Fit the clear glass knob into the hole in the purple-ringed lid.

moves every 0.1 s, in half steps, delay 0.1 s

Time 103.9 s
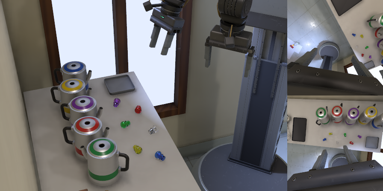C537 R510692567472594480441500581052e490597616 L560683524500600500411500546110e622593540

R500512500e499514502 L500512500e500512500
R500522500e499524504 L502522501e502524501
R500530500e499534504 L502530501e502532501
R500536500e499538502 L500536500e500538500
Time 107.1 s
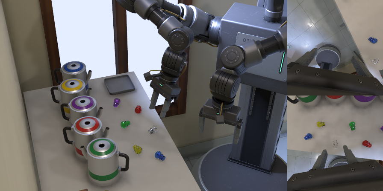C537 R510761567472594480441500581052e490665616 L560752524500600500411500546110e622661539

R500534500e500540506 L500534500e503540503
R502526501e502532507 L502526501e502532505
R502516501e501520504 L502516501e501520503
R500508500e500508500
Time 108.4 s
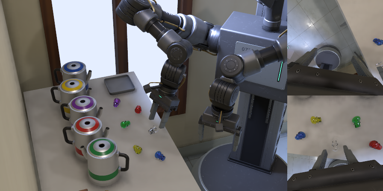C537 R509773566472594480441500581052e489676613 L560758524500600500411500546110e622668540

R496534499
R498524499
R499514497
R501508498
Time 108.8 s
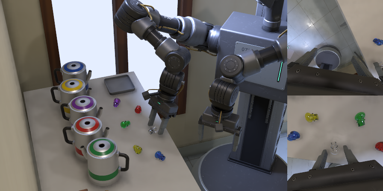C537 R508779566472594480441500581052e487681611 L560758524500600500411500546110e622668540

hold
hold
R499500502500500500460
R499500502500500500460
R500500500500500500460
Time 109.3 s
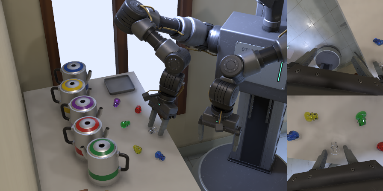C537 R508779566472594480441500581049e487681611 L560758524500600500411500546110e622668540

R500498500500500500460
R500498500500500500472
R502500501
hold
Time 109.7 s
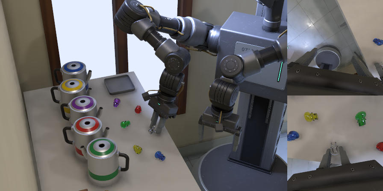C537 R508779566472594480441500581026e487681611 L560758524500600500411500546110e622668540

hold
hold
hold
hold
R498476499
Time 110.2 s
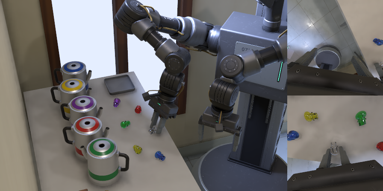C537 R509779566472594480441500581026e487681610 L560758524500600500411500546110e622668540

R496454501501504498500
R491438501503526492500
R488438504507550486500e506470525
R482442502510566478500
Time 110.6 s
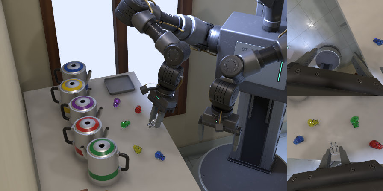C537 R507769566474596486456501590026e489675616 L560758524500600500411500546110e622668540

R476448502510574472500
R473452503505578468500e495484537
R473456503501578468500e491488542
R471458502496576469500
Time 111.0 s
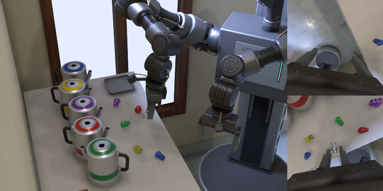C537 R502759567492600500507501600026e488672623 L560758524500600500411500546110e622668540

R468460501493576468500
R463464502488576468500
R461466501484576469500e465524579
R461468501478576473500e466528588
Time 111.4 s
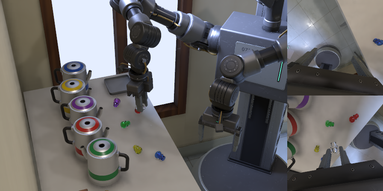C537 R495751567512599491557500582026e481676636 L560758524500600500411500546110e622668540

R460468500475576476500
R457470501470576478500
R453472500466574481500
R449472501465576485500
